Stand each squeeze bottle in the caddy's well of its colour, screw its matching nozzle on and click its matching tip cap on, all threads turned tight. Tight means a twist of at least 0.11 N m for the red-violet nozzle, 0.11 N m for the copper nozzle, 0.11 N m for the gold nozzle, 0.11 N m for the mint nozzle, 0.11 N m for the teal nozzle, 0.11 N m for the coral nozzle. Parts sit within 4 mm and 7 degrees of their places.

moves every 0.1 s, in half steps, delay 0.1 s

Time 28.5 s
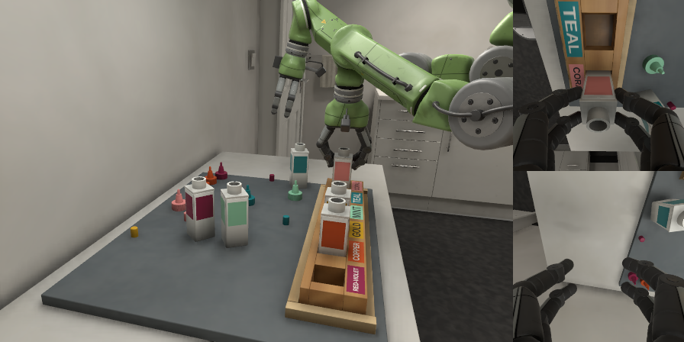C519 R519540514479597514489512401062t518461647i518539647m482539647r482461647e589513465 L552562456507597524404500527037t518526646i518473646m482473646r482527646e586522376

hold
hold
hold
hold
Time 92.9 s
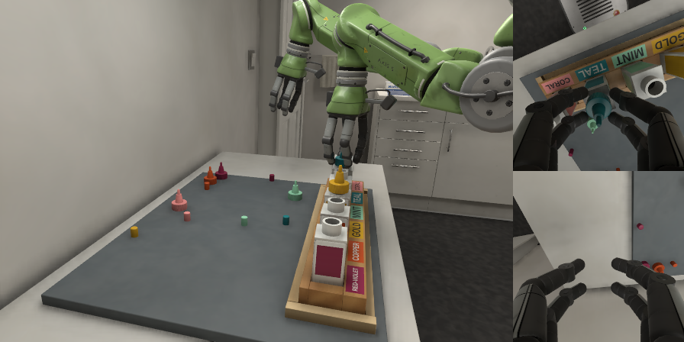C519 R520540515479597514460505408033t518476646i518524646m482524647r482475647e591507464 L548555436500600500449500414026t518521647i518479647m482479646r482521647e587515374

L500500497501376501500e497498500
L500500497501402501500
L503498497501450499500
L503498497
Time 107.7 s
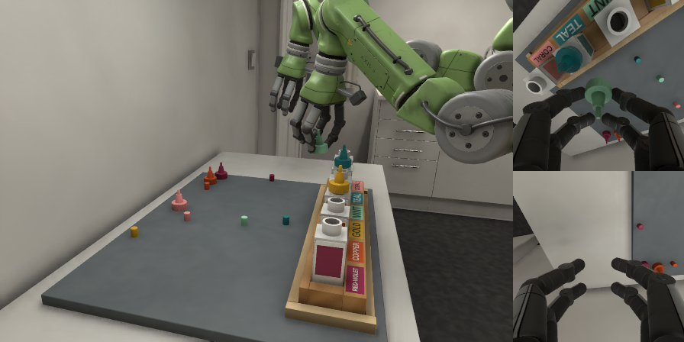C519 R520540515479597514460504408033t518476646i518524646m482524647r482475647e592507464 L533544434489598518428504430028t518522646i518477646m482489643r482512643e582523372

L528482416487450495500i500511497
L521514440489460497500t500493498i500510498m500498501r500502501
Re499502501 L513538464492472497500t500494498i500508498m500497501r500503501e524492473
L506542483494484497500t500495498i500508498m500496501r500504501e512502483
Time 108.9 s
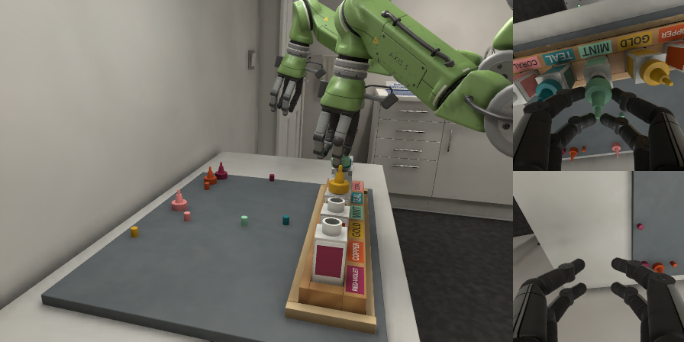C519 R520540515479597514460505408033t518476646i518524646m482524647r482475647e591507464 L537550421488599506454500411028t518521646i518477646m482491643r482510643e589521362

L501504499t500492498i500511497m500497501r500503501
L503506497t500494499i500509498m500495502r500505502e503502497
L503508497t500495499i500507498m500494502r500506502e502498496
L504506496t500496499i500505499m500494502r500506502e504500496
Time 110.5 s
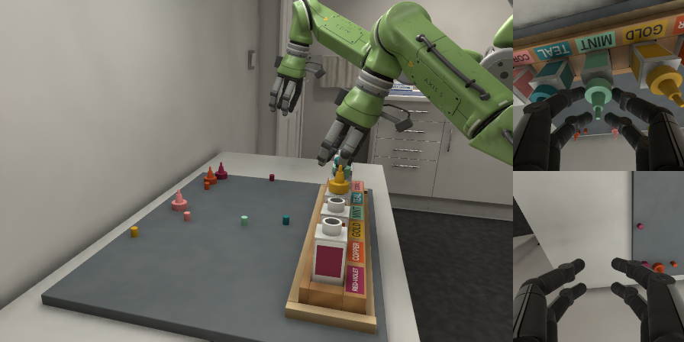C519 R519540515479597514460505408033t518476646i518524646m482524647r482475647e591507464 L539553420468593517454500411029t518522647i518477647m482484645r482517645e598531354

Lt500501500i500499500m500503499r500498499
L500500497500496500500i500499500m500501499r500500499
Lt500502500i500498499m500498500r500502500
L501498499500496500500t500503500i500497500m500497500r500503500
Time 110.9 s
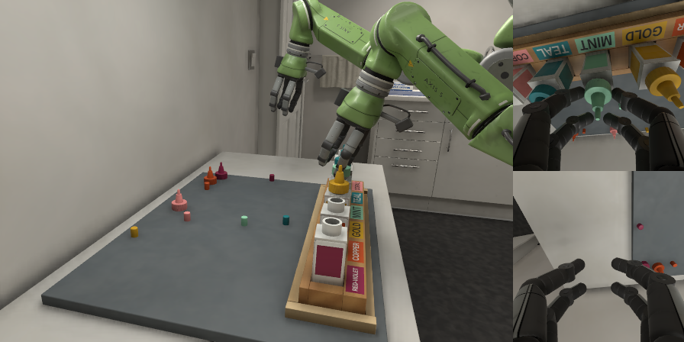C519 R520540515479597514460505408033t518476646i518524646m482524647r482475647e591507464 L539553420468593516456500410032t518523647i518475647m482486644r482515644e598531354

L503498497500486497500t500506500i500494500m500489502r500509502
L503500494499466493500t500504500i500496500m500489502r500510502
L503502492496442484500i500499500m500490502r500509502
L506502492497420479500r500506501
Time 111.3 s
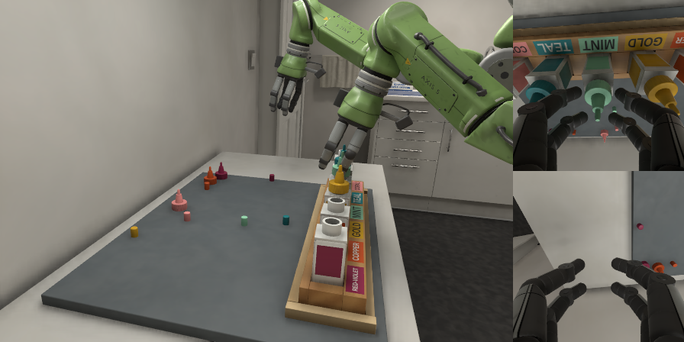C519 R520540515479597514460505408033t518476646i518524646m482524647r482475647e591507464 L539554419471595507478501402042t518528647i518470647m482475646r482525646e596529357

L506504495499408476500
L507502496504404475500i500501500m500498500
L510500496509404475500
L511500498515404475500
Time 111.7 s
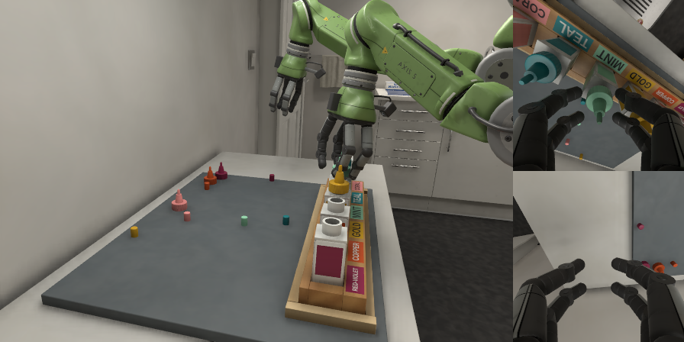C519 R519540515479597514460505408033t518476646i518524646m482524647r482475647e591507464 L541555418486599495537501407041t518528647i518471647m482473647r482527646e591524363

L509500497515404481500
L504500499512402489500
L503500500507412496500
L501500499503428500500
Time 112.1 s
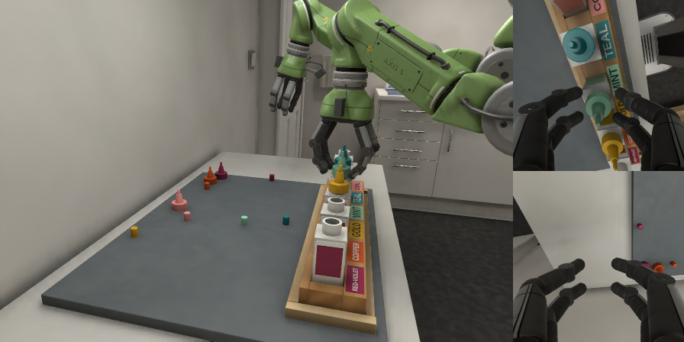C519 R520540515479597514460505408033t518476646i518524646m482524647r482475647e591507464 L542555418500600500588500453041t518528647i518472647m482472647r482528646e589520363

L501498499500452500500
L503498497500478500500
hold
hold
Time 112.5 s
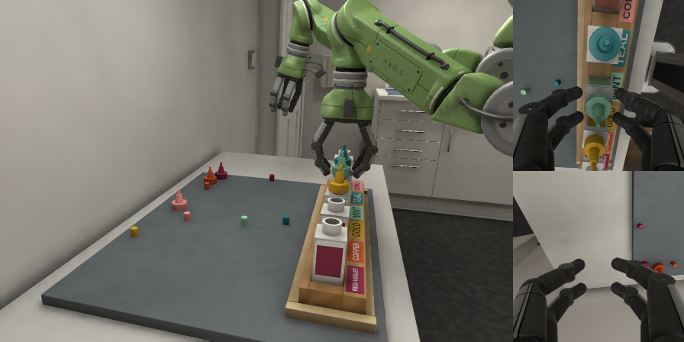C519 R520540515479597514460505408033t518476646i518524646m482524647r482475647e591507464 L542555418500600500598500480041t518528647i518472647m482472647r482528646e588520363

hold
Lt500494500i500505500m500505500r500495500
hold
Lt500494500i500505500
Lt500494500i500505500m500505500r500495500
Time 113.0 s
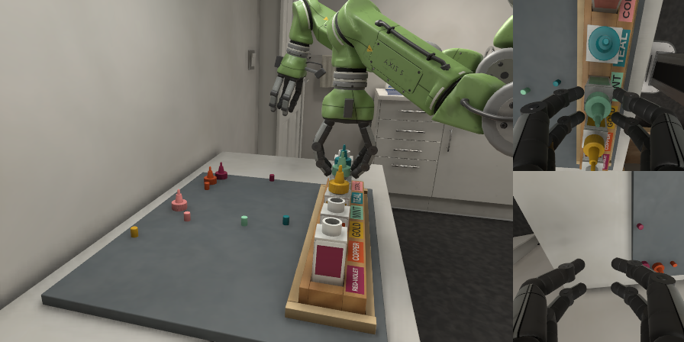C519 R520540515479597514460505408033t518476646i518524646m482524647r482475647e591507464 L542555418500600500598500480032t518523647i518475647m482476646r482524646e589521363

Lt500494500i500505500m500505500r500496500
Lt500494500i500505500m500505500r500496500
Lt500494500i500505500m500505500r500496500
Lt500494500i500505500m500505500r500496500
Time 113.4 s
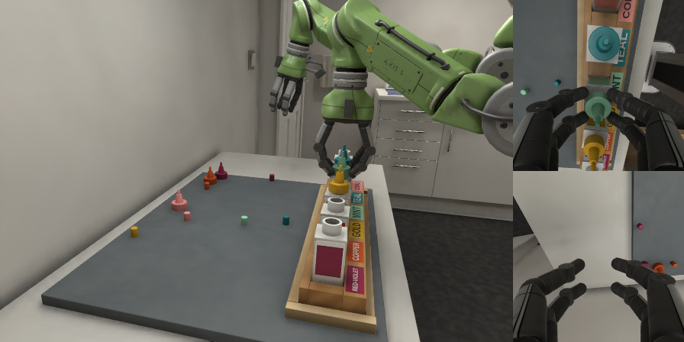C519 R520540515479597514460505408033t518476646i518524646m482524647r482475647e591507464 L542555418500600500598500480021t518517647i518480647m482480646r482520646e589521363

Lt500494500i500505500m500505500r500496500
Lt500497500i500505500m500501500r500496500
Lt500500499i500506500r500496500
Li500501499r500495500
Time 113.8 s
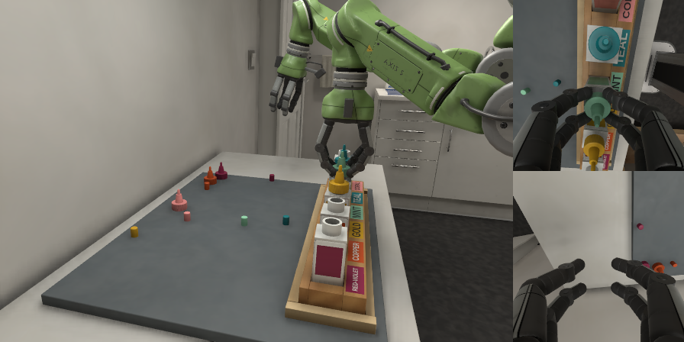C519 R520540515479597514460505408033t518476646i518524646m482524647r482475647e591507464 L542555418500600500598500480011t518512648i518485647m482483647r482515646e589520363

Lt500498499i500502499m500501500r500499500
Lt500493498i500506497m500507498r500495498
Lt500490497i500511496m500511496r500492496
Lt500492497i500512496m500511496
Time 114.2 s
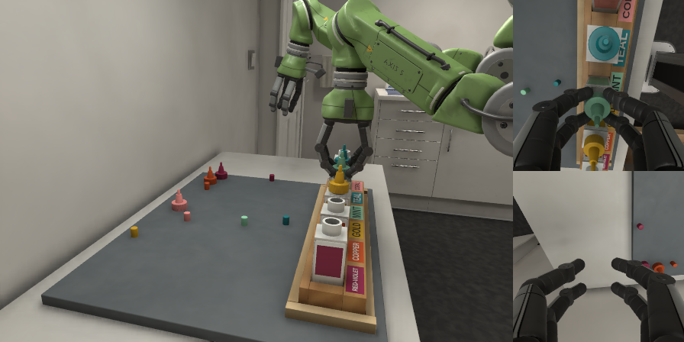C519 R520540515479597514460505408033t518476646i518524646m482524647r482475647e591507464 L542555418500600500598500480010t518511647i518486647m482484647r482514646e589521363

hold
L500500497
L500500497500526500500i500510496r500492497
L503500497500572500500
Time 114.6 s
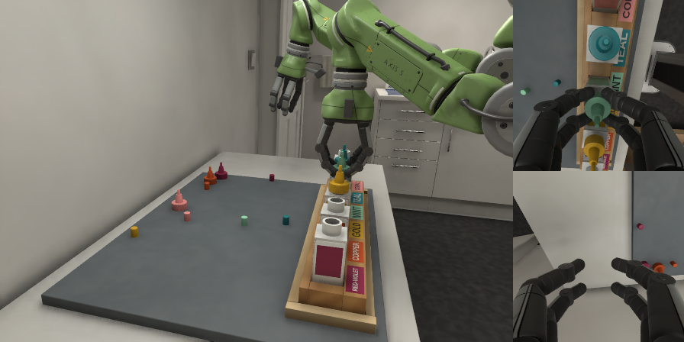C519 R520540515479597514460505408033t518476646i518524646m482524647r482475647e591507464 L542555418500600500598500478007t518511646i518487647m482485646r482513646e589520363

L503500497500606500500
L501500499500618500500
L500500497500620500500t500492497i500512495m500511496r500490496
L500500497500620500500t500491497i500513495m500512496r500489496e500492500
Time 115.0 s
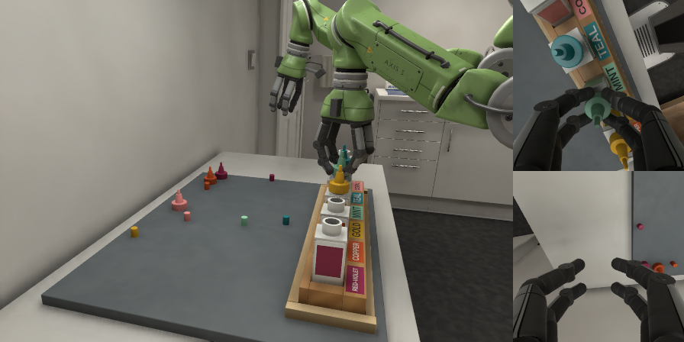C519 R520540515479597514460505408033t518476646i518524646m482524647r482475647e591507464 L542555418500600500565500424007t518511646i518487646m482485646r482513646e589518362

L501500499500620500500t500491496m500512495r500488495
L501500499500620500500e500498500
L503500497500620500500e500502500
L500500497499618501500i500513494e500504500
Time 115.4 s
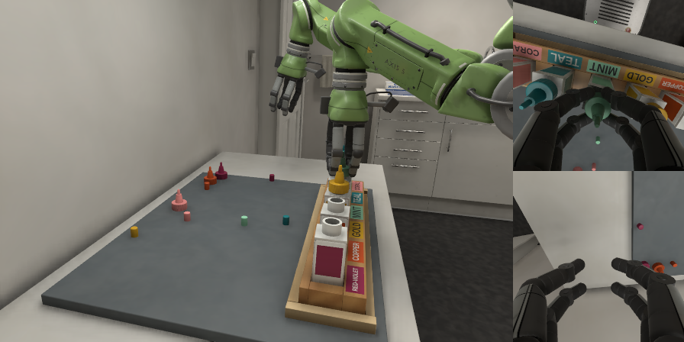C519 R520540515479597514460505408033t518476646i518524646m482524647r482475647e591507464 L542555418500600500474500403006t519510646i518487646m482486646r482513646e589516362

L501500499500620500500e499502501
L501500499500620500500e499502501
L503500497500620500500e500502500
L503500497500620500500e500502500
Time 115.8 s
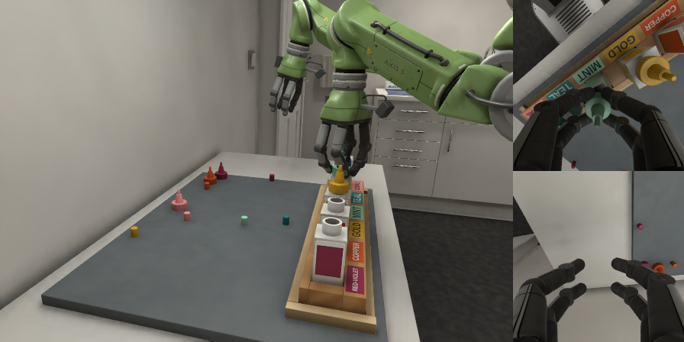C519 R520540515479597514460505408033t518476646i518524646m482524647r482475647e591507464 L542555418500600500415500447006t519510646i518488646m482486646r482513646e589516362

L501500499500620500500e501502499
L501500499501620501500e501502499
L501500499501620501500e501502499
L503500497500620500500e499502501
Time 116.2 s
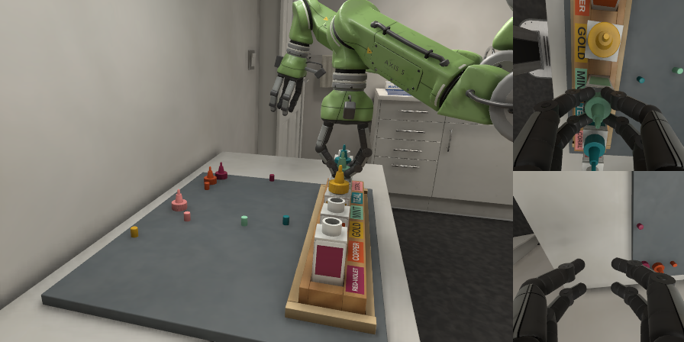C519 R520540515479597514460505408033t518476646i518524646m482524647r482475647e591507464 L542556418500600500409500541006t519510646i518488646m482487646r482513646e590516361

L503500497500622500500e499502501
L501500499500622500500e499500501
L501500499500620500500e500500500
L503500497500620500500e499502501
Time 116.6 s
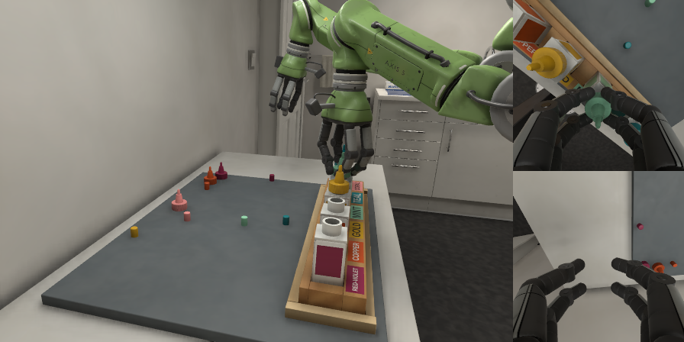C519 R520540515479597514460505408033t518476646i518524646m482524647r482475647e591507464 L542556418500600500463500593006t519510646i518488646m482487646r482513646e590516362

L502500496500620500500i501513495m501511495r501488495e500502500
L502500496500620500500e499500501
L501500499500620500500t499492497i501513495m501511496r501488495
L501500499500620500500e501494499
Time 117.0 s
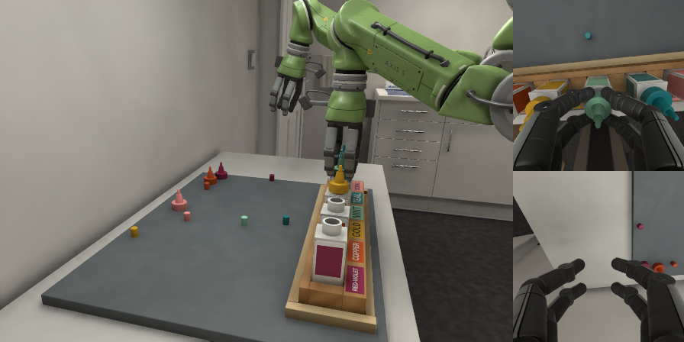C519 R520540515479597514460505408033t518476646i518524646m482524647r482475647e591507464 L542556418500600500547500589006t519510646i518488646m482487646r482513646e590516361

L503500497500594500500
L502500496500548500500i501513495m501511495r501488495
Lt499493497i501511496m501509496r501490496
Lt499494498i501509497m501507497r501492497
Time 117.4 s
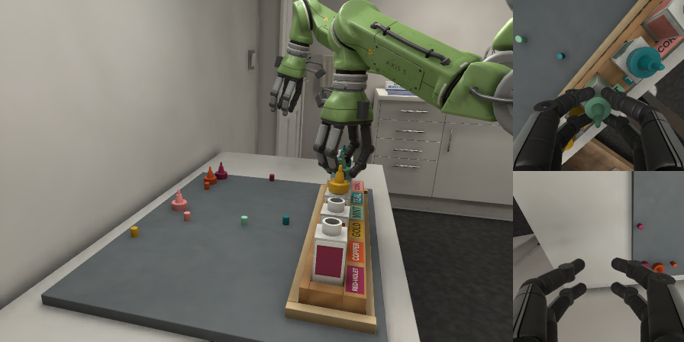C519 R520540515479597514460505408033t518476646i518524646m482524647r482475647e591507464 L542556418500600500590500543007t519510646i518488646m482486646r482513645e590515361

Li501509497m501507498r501492497
Li501509497m501508498r501492498
Li502510496m501508497r501492497
L503502497i502510496m502509497r502492497
Li502510497m502509497r502492497
Li502510496m502509496r502492496
Lt499493497i502512496m502510496r502490496
Lt499492497i502513495m502512496r502489496
Lt499493497i501510496m501509497r501491497
Lt500498499i500503499m500503499r500497499
L503502497500498500500t500501500i500499500m500499500r500501500
L503502497500496500500t500502500i500499500m500499500r500502500
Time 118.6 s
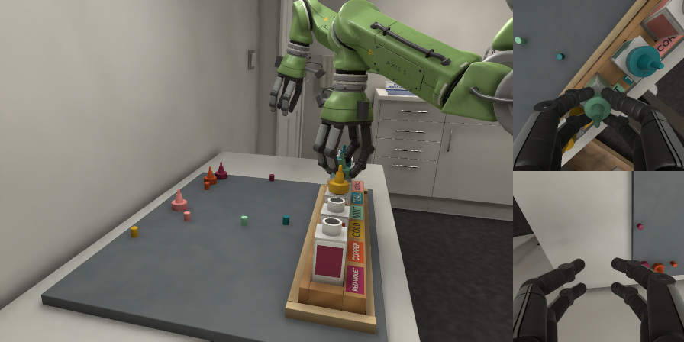C519 R520540515479597514460505408033t518476646i518524646m482524647r482475647e591507464 L542556418500600500590500543008t519511647i518486647m482485646r482513646e590515361

L503502497500496500500t500502500i500498500m500498500r500502500
L502502496500496500500t500503500i500498500m500498500r500503500
L502500496500490500500t500508500i500494500m500494500r500506500
L501496499500452500500t500510500i500492500m500492500r500509500
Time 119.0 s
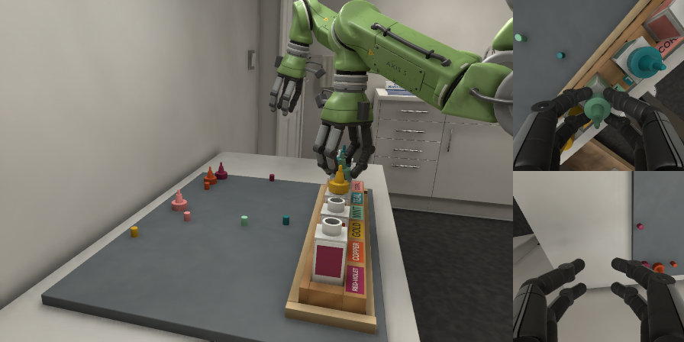C519 R520540515479597514460505408033t518476646i518524646m482524647r482475647e591507464 L543556418500600500588500547016t519515647i518483647m482482646r482516646e590515361

L501492499500410500500t500507500i500494500m500494500r500506501
L501494499501386501500t500502500i500498500m500498500r500502501
L501496499501380501500m500502500
L501498499501378499500e497510503
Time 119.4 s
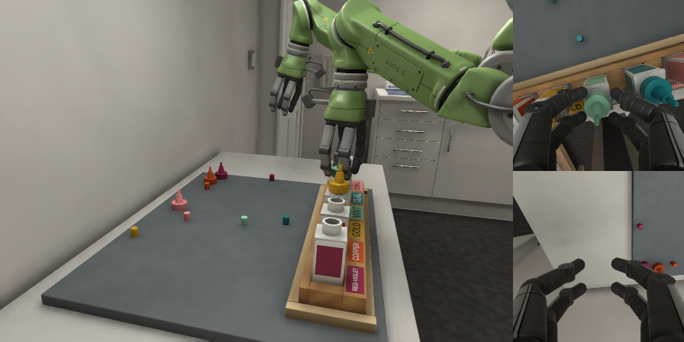C519 R520540515479597514460505408033t518476646i518524646m482524647r482475647e591507464 L543555418499600500543500590028t519522647i518478647m482476646r482522647e589518362

L500498497501376499500
L502500496500376500500e497504503
L503500497500376500500e499500501
L503500497500376500500e499496501
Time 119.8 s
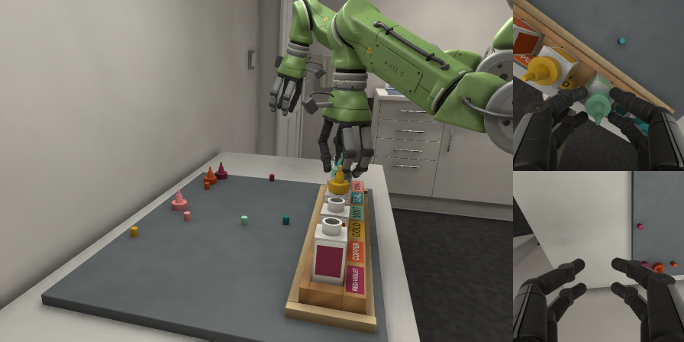C519 R520540515479597514460505408033t518476646i518524646m482524647r482475647e591507464 L543555418500600500447500585026t519521647i518479647m482479646r482521647e589520362

L500498497500376500500e499500501
L500498497500376500500e499500501
L501498499501376501500e499500501
L503500497500376500500e499500501
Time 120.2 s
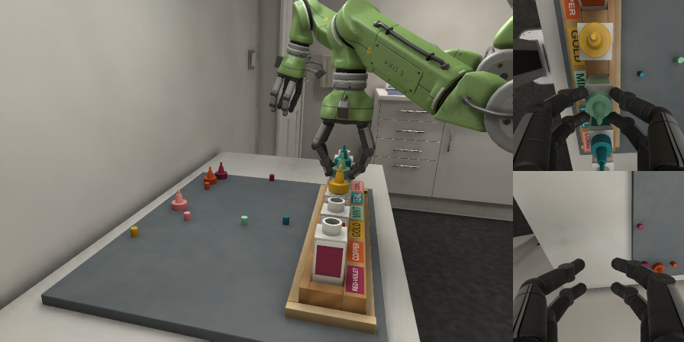C519 R520540515479597514460505408033t518476646i518524646m482524647r482475647e591507464 L542555418500600500402500522026t519521647i518479647m482479646r482521647e589519362

L503500497500376500500e497500503
L500498497500374500500e497500503
L501498499501376501500e499498501
L501500499503376500500e499500501
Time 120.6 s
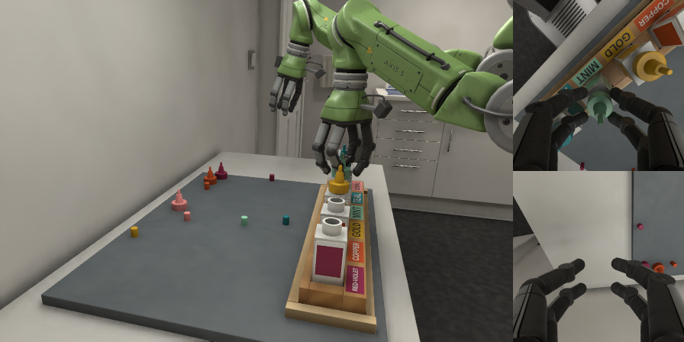C519 R520540515479597514460505408033t518476646i518524646m482524647r482475647e591507464 L542555418500600500422499438026t519521647i518479647m482479646r482521647e589520362

L503500497501376499500e497500500
L502500496501376499500e499498501
L500498497500376500500e499498501
L502498496500374500500e499500501
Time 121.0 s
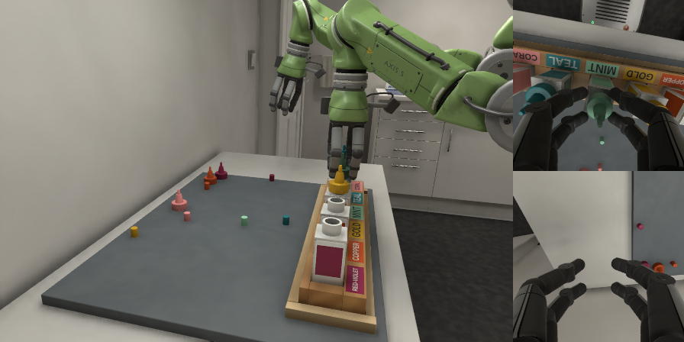C519 R520540515479597514460505408033t518476646i518524646m482524647r482475647e591507464 L543556418500600500500500400026t519521647i518479647m482479646r482521647e589519362

L503498497500384500500e497502503
L501498499501426501500
L501500499501472501500
hold
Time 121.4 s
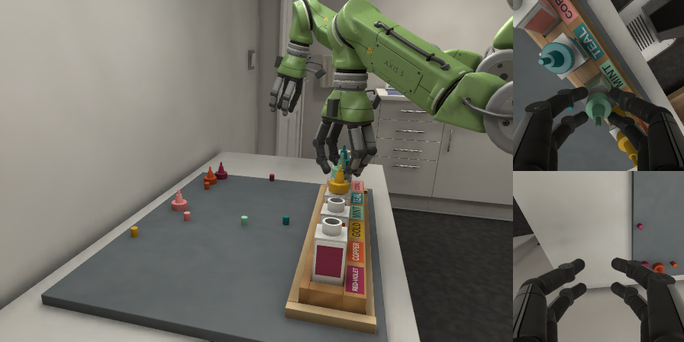C519 R520540515479597514460505408033t518476646i518524646m482524647r482475647e591507464 L542555418499600500562500421026t519521647i518479647m482479646r482521647e589520362

hold
Lt500497500i500503500m500502500r500497500
Lt500495500i500505500m500504500r500495500
Lt500495500i500505500r500495500
Lt500495500i500505500m500504500r500495500
